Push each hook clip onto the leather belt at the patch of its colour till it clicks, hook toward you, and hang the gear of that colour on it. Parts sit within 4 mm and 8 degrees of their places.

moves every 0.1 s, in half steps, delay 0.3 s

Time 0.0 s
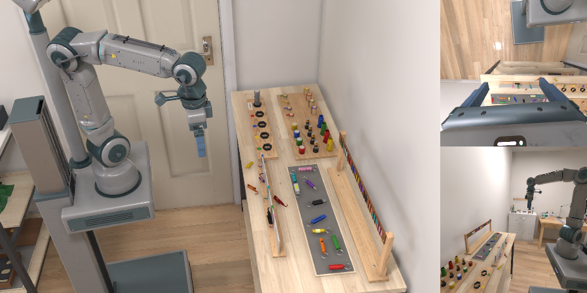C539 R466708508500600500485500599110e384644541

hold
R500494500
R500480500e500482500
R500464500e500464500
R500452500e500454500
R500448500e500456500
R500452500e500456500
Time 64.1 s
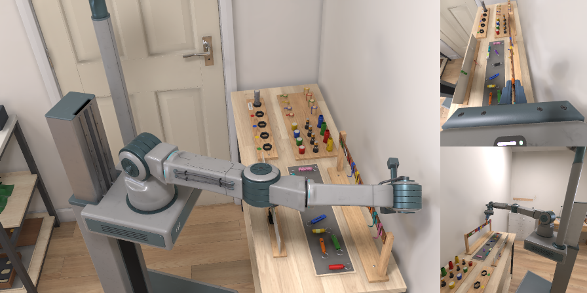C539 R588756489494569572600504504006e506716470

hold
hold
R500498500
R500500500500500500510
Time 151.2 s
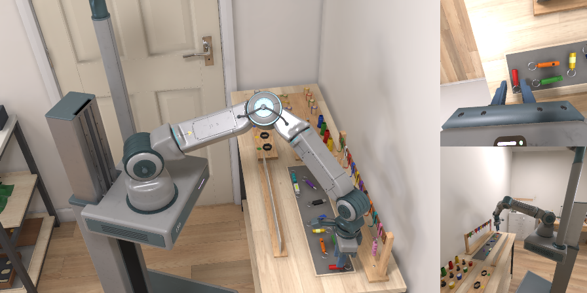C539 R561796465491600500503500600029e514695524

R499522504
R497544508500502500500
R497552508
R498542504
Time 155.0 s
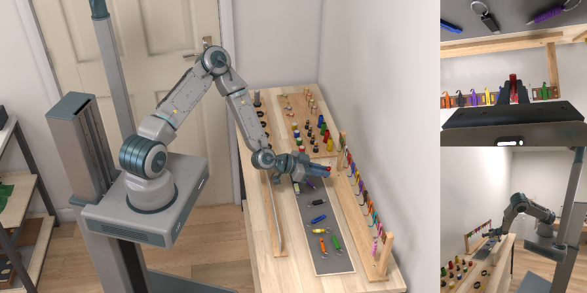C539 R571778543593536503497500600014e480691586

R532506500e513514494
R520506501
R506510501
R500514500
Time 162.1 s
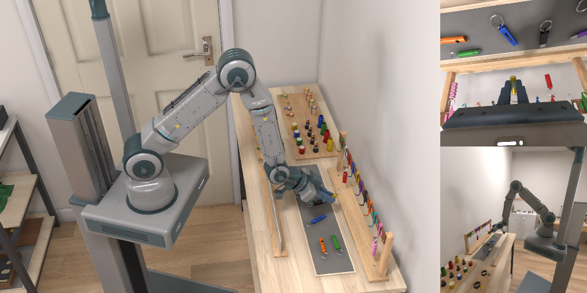C539 R568781518583556502498499600012e497663526

hold
R502498502
hold
hold
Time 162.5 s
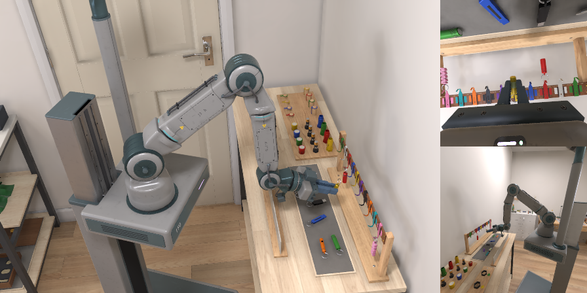C539 R570776520593536503497500600012e500668529

hold
R518514502
R536526505498500498500
R544532506
R542526505
R536514503
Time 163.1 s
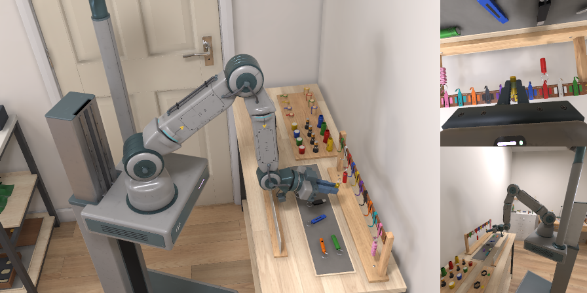C539 R572778521593536503497499600012e503671529

R532506500
R520506501
R506508499
R500514500
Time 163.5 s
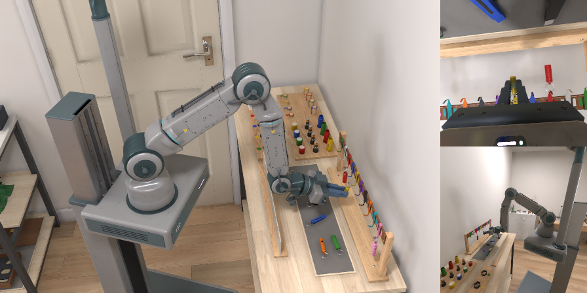C539 R581782521593535503497500600012e506676529

R500516500
R500512500
hold
hold
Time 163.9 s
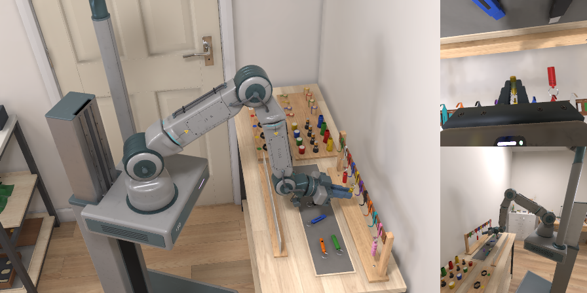C539 R582785521593536503497500600012e507678530

R500502500500498502513
hold
R500500498
hold
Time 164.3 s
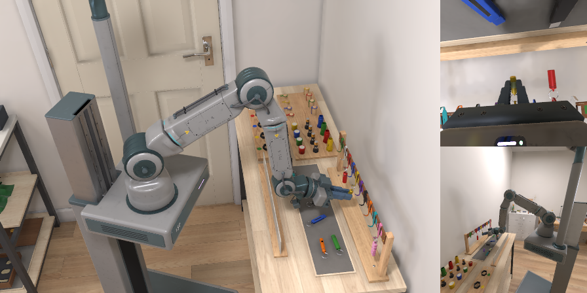C539 R582785521594535503497500600013e507679529

R496496499
R480482499
R464464497502502500500
R461454489509504509500
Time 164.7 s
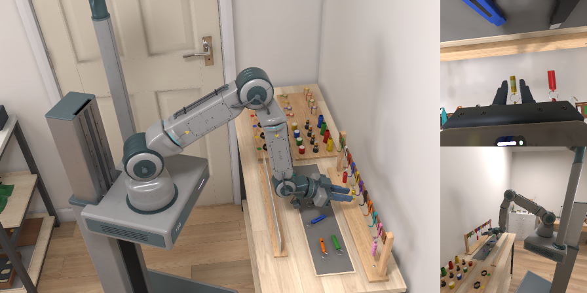C539 R582786521593536503496500600025e507679529

R472456480520508519500
R484480468534516533500
R487510458545524544503
R490526452548528549500
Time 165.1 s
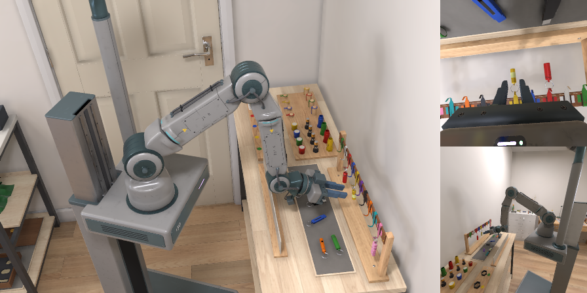C539 R577780521593538503498498600025e503671528

R490528452546532550500
R488526452542536550500
R488526454538540551500
R486524454534544551500
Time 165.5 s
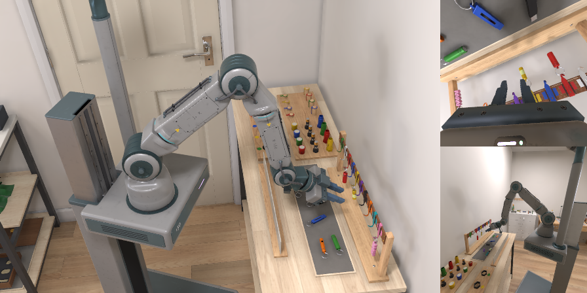C539 R573780512577564504521468592028e495660510

R486524454532546550500
R484524454528548552500
R484524454524550551500
R486522456520550551500
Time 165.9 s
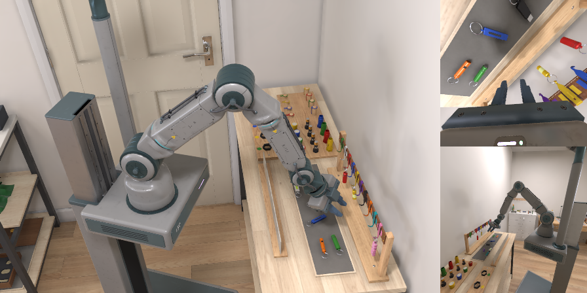C539 R571785503555583505555459573028e493660499

R484522456516552550500e532542500
R485518460510548548500e534544504
R486514466505540541500e531542508
R492508481501524524500e519528507
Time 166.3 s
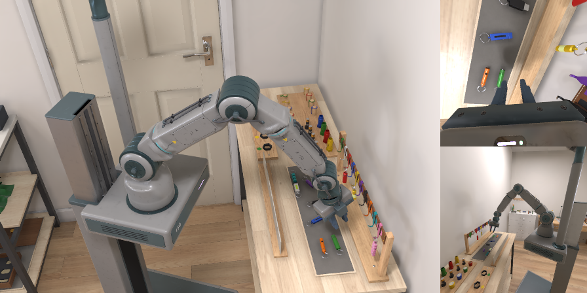C539 R568790493521598508591478536028e498668493

hold
R498500498
hold
hold
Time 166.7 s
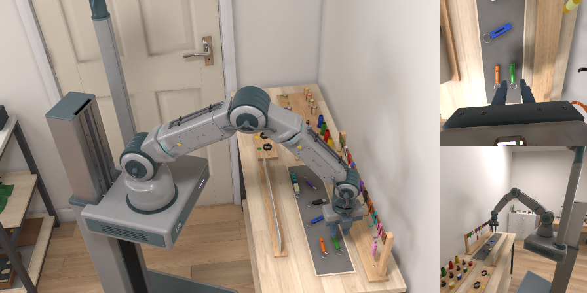C539 R566793487499600509599500512028e502674494

hold
hold
hold
hold
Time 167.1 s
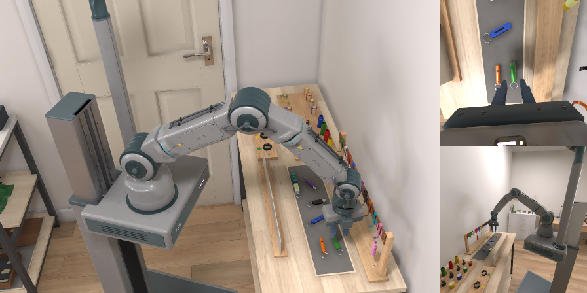C539 R566793487499600508599500512028e502674494

R498522504500502500500
R497544508
R499552508
R499544506
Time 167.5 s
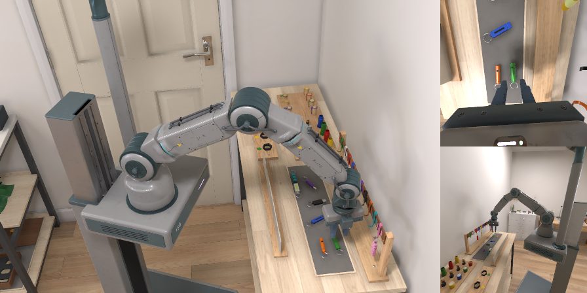C539 R566793487499600508599500512028e502674494

R499538504500502500500
R500534502
R500520500
R500506500
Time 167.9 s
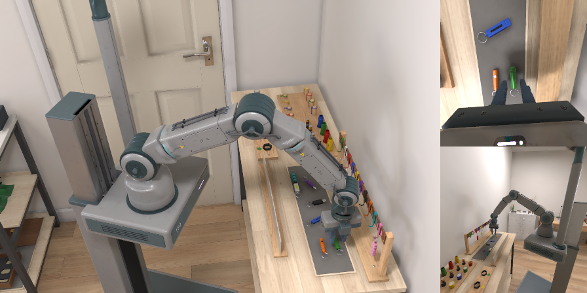C539 R565803488499600508599500511028e506680495

hold
R500498500500500500472
hold
hold
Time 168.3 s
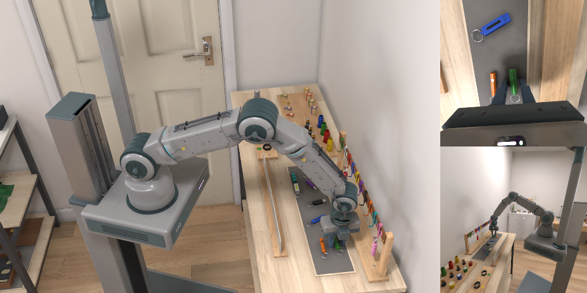C539 R565806488499600508599500511028e507682494

hold
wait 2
R501472506501496496500
R502446518499490490500
R501442553497472475500
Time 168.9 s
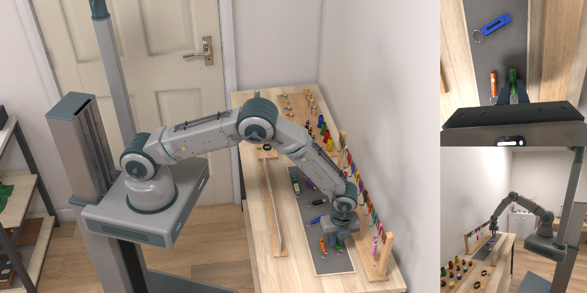C539 R565806488499600508599500511014e507682494

R503460587493454459500
R507472606488444450500
R506472608485444448500
R504472607479446447500
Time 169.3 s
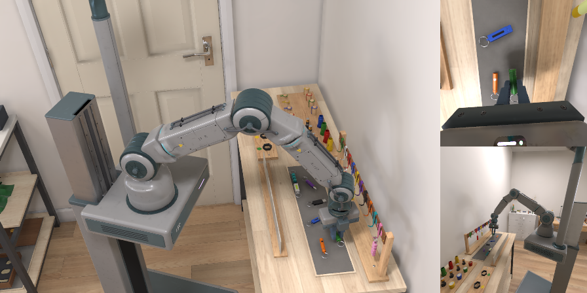C539 R566797495510599508596488524014e501670498

R504472609475448446500
R504472609470452448500
R505470605468454450500
R505468603462458449500
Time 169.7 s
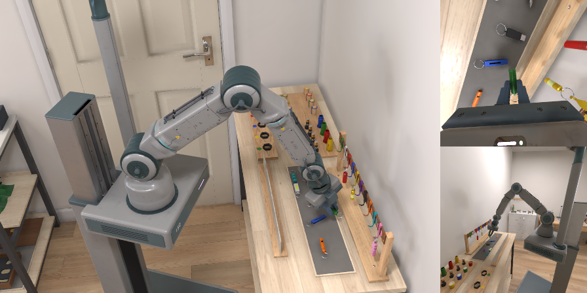C539 R567792517543590506569463562014e497662514

R503468605458460448500
R502468609454464448500
R502468607450468447500
R502468597452474451500
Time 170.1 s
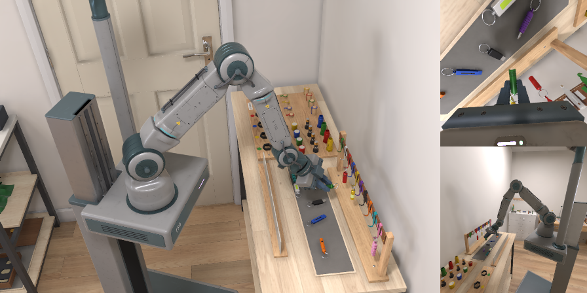C539 R568785539571570505530464588014e491663547

R499472585457480458500
R499482552473490472500
R499494520
R500500502
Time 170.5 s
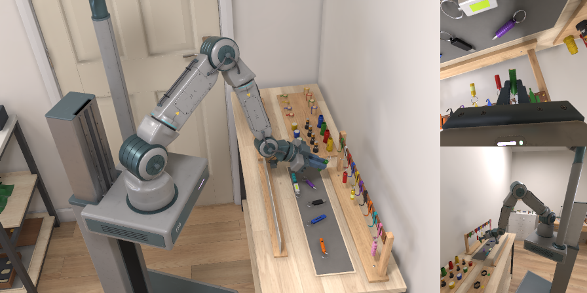C539 R569778560590543503501492600014e480674575

hold
R502502500
R518510500e510514503
R536518499e520526503
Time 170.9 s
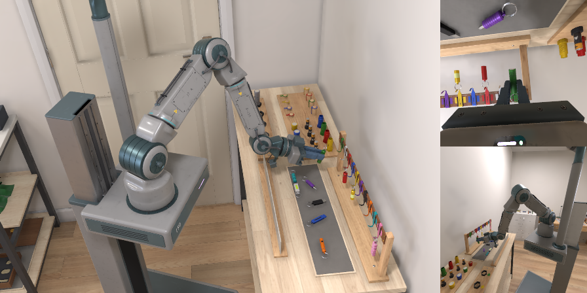C539 R569777565593535502498500600014e478676579

R544522500500498500500
R542518499
R536512499
R532506502
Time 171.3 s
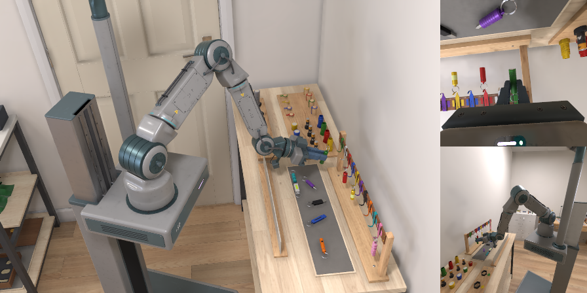C539 R573779565593536502497500600014e481680579

R520506501
R508508499
R500512500
R500516500
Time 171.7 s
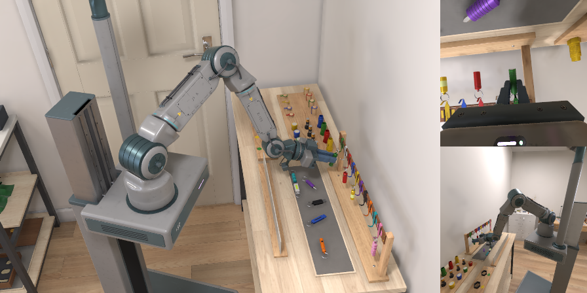C539 R581782565593536503497500600014e485684578

R500512500
hold
hold
hold
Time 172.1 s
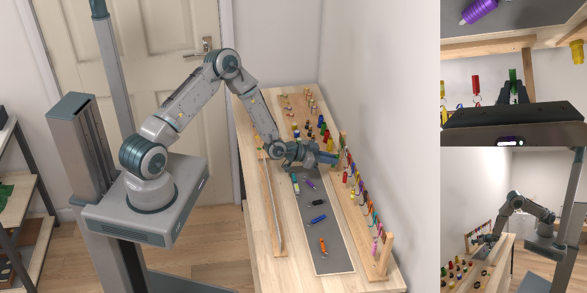C539 R581784565593536503497500600014e486685578

R500502500
R500504500
hold
hold
R500504500500500502513
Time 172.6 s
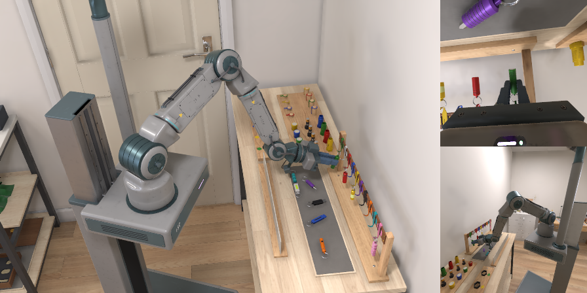C539 R581785565594535503497500600014e486686579

hold
hold
hold
R496496499
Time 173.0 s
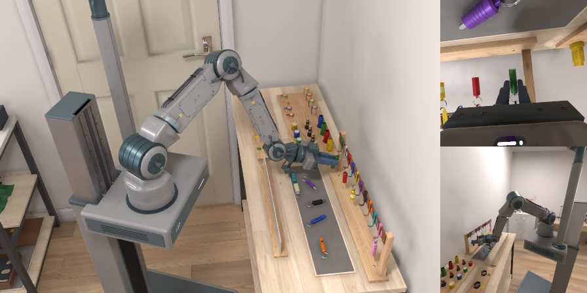C539 R581785565593536503497500600027e486687579

R476484499
R454470498496500501500
R448472495476492513500
R461486493453482524500e452456512
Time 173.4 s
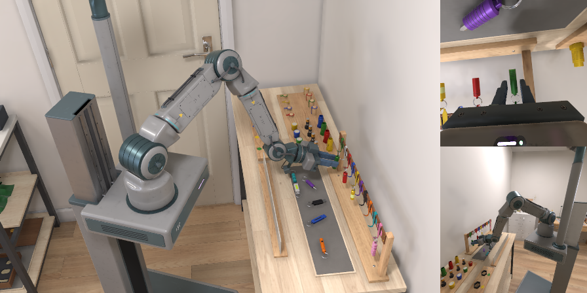C539 R580784565593536503497500600027e485685579

R475504491437472532500e458470515
R479518493431466537500e468482514
R481524493430462539500e481484504
R483526492434458540500e495484493
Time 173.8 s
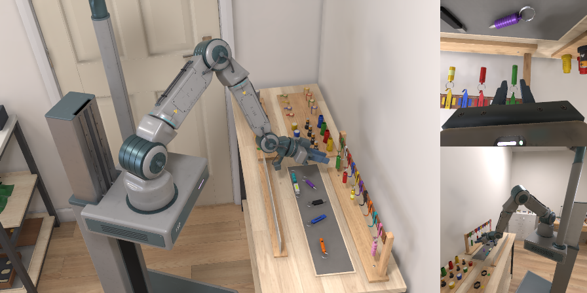C539 R571781564587550501483527595027e476676581

R483524492438454542500
R481522490442450543500
R479524491446446543500
R479524491450442544500
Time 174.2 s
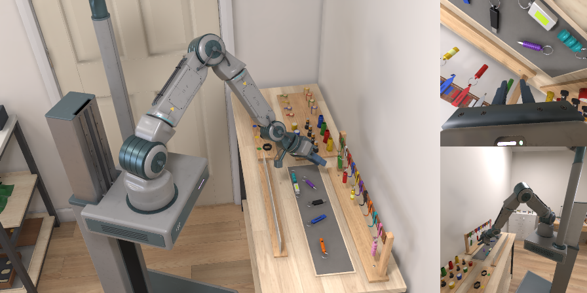C539 R568786563571570496451554569027e474674581

R481522492454440546500
R481518490460438547500
R481516490466436548500
R481518492470436549500
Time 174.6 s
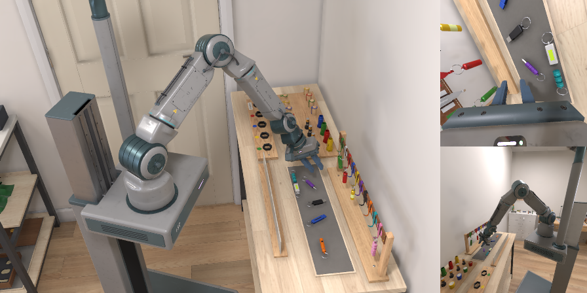C539 R563792561545588489413547514027e484668566

R483518494476438547500e554526426
R482516496483446542500
R488508496491468525500
R494502499497488510500
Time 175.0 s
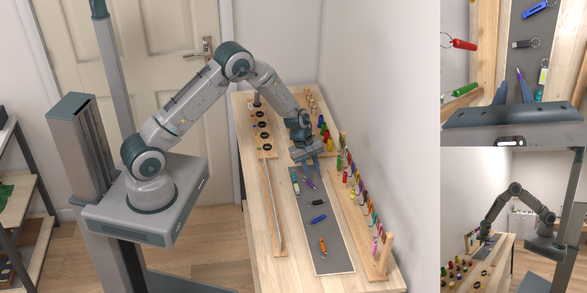C539 R559795559519597483407512465027e497670547

R498500502
hold
hold
hold
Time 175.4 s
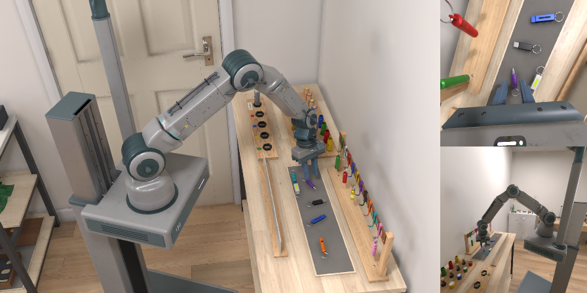C539 R558796559511598481412500452027e500672543

hold
hold
hold
hold
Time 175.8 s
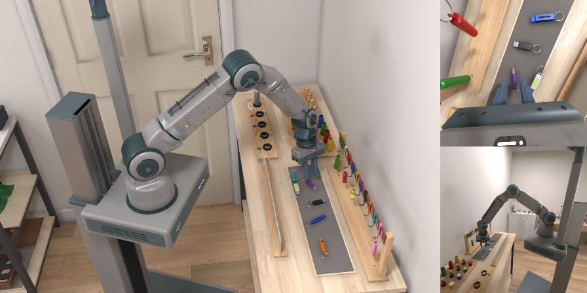C539 R558796559511598481412500452027e500672543

R500520498502500500500
R500540498502500502500
R501548496
R500540498
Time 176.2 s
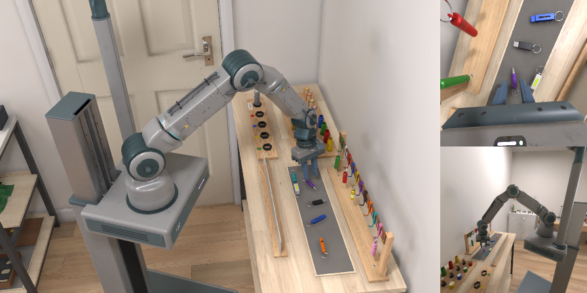C539 R558798559511598481412500452027e500673543

R500522498
R500508500
hold
R498500500500500500473
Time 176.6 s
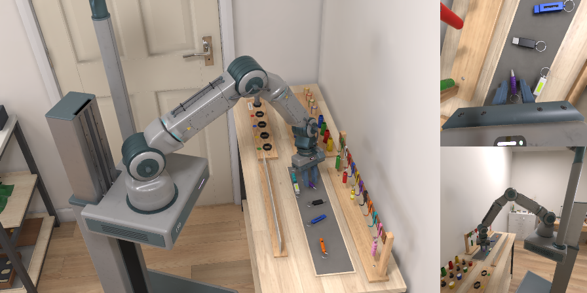C539 R557806558510598482412500452027e503679544

hold
hold
hold
hold
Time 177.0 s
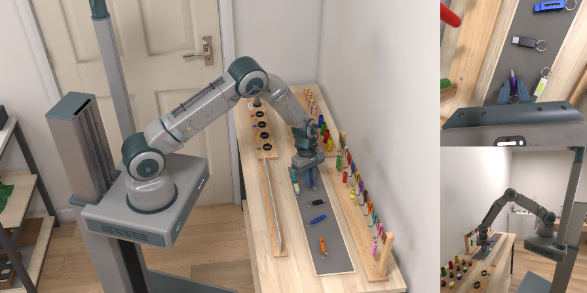C539 R557806558510598482412500452012e503679544

hold
R502472496502504496500
R504448488503512490500
R508446469509534475500
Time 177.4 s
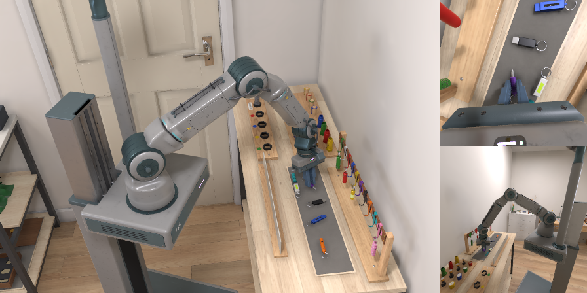C539 R557806558510598482412500452012e503679544

R512462453517552462500
R517472444526562455500
R518476442530564453500
R518476440534562454500
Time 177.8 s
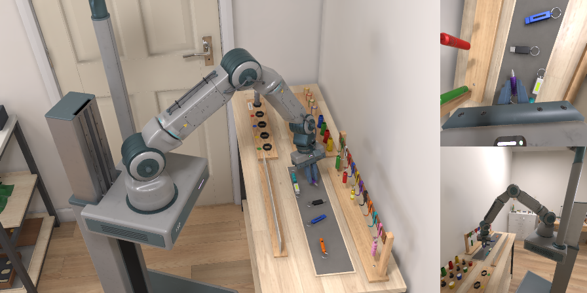C539 R559797553522596485405517473012e497669545

R520476442538560456500
R520474440542558457500
R520476440546556457500e502502502
R518474440550554458500e516500472
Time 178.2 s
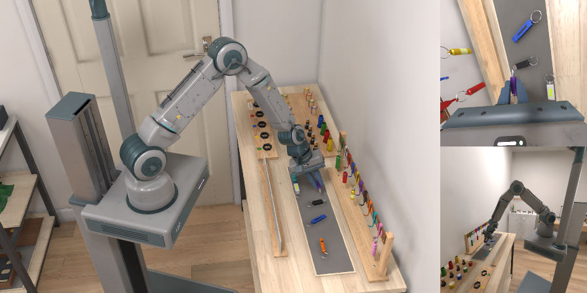C539 R563791541547588491415548522012e489665555

R518472440554550458500e525498449
R518472440557546461500e531500433
R518472440561542461500
R516470440563538462500
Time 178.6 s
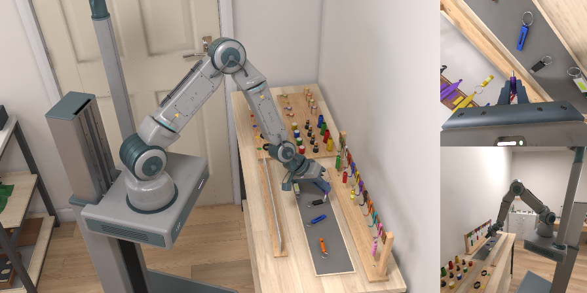C539 R566787529567574495445554563012e490665554

R516470442565534462500
R515472447563528466500
R512476455554522473500
R506486472533512482500
